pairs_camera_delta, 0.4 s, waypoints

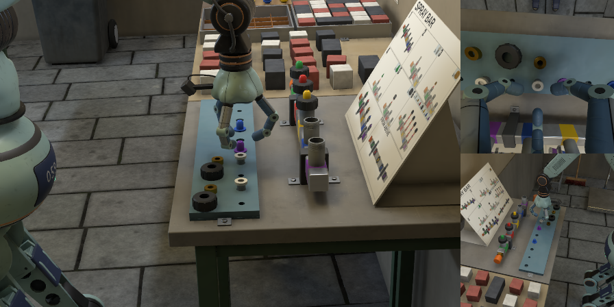R 18 -23 1460, 5 91 41, 46 -39 80, 46, tips 0 -31 132, 27 15 132, -27 16 132. Base. Camera 647, -4 -91 -41

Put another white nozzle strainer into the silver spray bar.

position x=+1 y=+15 z=+8 rotation rx=+0.3 ry=-0.3 rz=+0.6 grip=-8 thumb thumb_x=+0 thumb_y=+4 thumb_z=+0 index index_x=-4 index_y=-2 index_z=+0 middle middle_x=+3 middle_y=-3 middle_z=+0 | base forward=+0 left=+0 turn_left=+0.0
